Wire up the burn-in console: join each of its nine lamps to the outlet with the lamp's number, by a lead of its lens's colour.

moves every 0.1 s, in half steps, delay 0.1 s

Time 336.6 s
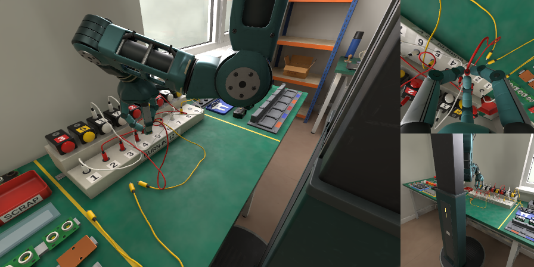C535 R462572357497600504456502410011t500486653i513507653m489506651e520527330

R463470479502476502500
R461472481502478502500
R459474480502478500500
R455474481504478499500
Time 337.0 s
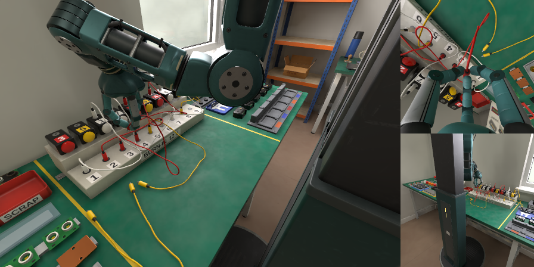C535 R454566353495600505471503404011t500486653i512507653m489506651e515527330

R433478486504480491500
R408484491503480482500
R391488498502480478500
R390492502500480480500
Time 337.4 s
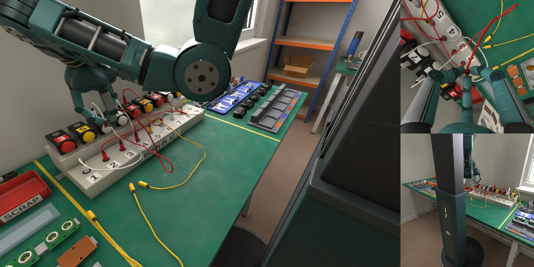C535 R440563351503600507484507402011t500486653i513507653m489506651e502525330

R391494504501476486500
R397496508499470494500
R403510517498470498500
R409526530500476498500t500504498
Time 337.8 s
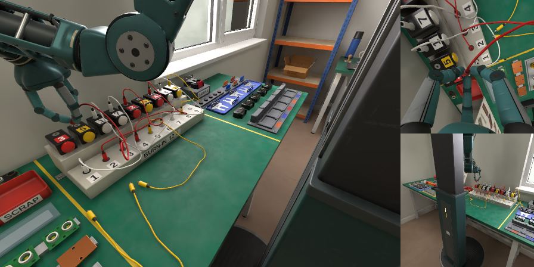C535 R416562353512599508506508400011t500486653i512507653m489506651e476514330

R417538540500482498500t500505498i494496497
R423542543500486500500i494496497m501499499
R447540533500490500500i494496497
R477532514i494496497
